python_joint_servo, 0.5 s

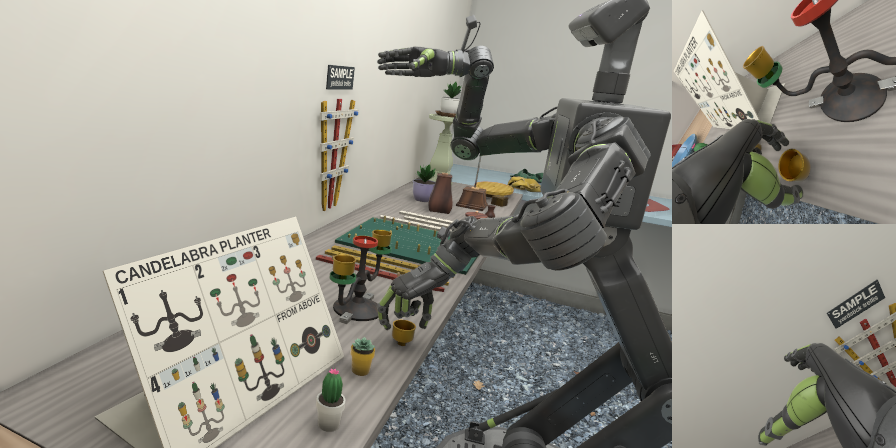R joints 67 34 -26 130 31 -89 115, 505 -121 570, 62 75 -23, 78 -61 13, 96, tips 15 -12 123, 21 106 124, 4 106 125, -13 107 122, -28 104 102. L joints 50 67 -92 130 13 -77 101, 362 283 53, -1 2 -100, -93 -37 0, 61, tips 15 -9 125, 24 -85 126, 6 -85 125, -10 -40 66, -21 -39 59. Torso joints 447. Base. Camera 296 1258 545, 22 -93 -29, -96 -26 9
right.servo_j([1.174, 0.597, -0.454, 2.263, 0.549, -1.550, 2.004])
right.gripper.move(0.096)
right.move_thumb(0.015, -0.012, 0.123)
right.move_index(0.021, 0.106, 0.124)
right.move_middle(0.004, 0.106, 0.125)
right.move_ring(-0.013, 0.107, 0.122)
right.move_little(-0.028, 0.104, 0.102)
left.servo_j([0.866, 1.173, -1.598, 2.265, 0.235, -1.347, 1.766])
left.gripper.move(0.061)
left.move_thumb(0.015, -0.009, 0.125)
left.move_index(0.024, -0.085, 0.126)
left.move_middle(0.006, -0.085, 0.125)
left.move_ring(-0.010, -0.040, 0.066)
left.move_little(-0.021, -0.039, 0.059)
torso.move(0.447)
base.move(0.000, 0.000, 0.000)

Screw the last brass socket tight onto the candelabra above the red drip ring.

left.servo_j([0.829, 1.149, -1.610, 2.218, 0.189, -1.318, 1.788])
left.move_thumb(0.015, -0.010, 0.125)
left.move_index(0.024, -0.084, 0.126)
left.move_middle(0.006, -0.083, 0.125)
